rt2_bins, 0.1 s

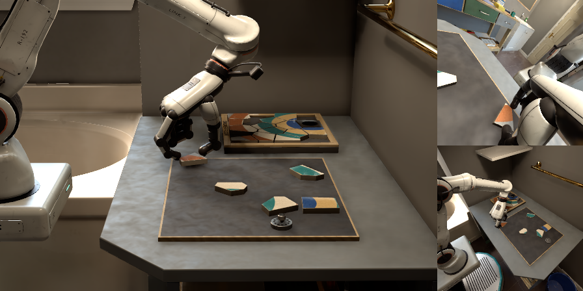R 480 25 23, 0 0 -100, -91 -41 0, 26, tips 24 33 155, 24 97 157, 9 64 90, -14 61 81, -31 59 74. Base. Camera 520 -1418 535, 2 95 -32, 100 -2 0

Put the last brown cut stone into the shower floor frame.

0 129 130 137 128 128 137 235 128 128 128 128 128 128 128 128 128 128 128 128 128 128 128 128 128 128
